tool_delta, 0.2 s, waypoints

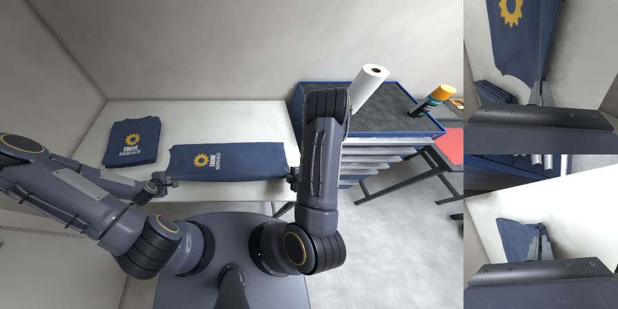R 297 729 342, -2 80 60, 3 60 -80, 4. L -324 731 319, -2 80 60, 3 60 -80, 4. Base. Head 0 57. Camera 1588, 0 84 54, 100 0 0

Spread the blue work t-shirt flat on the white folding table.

R501467494497500500496 L500466494498500500496
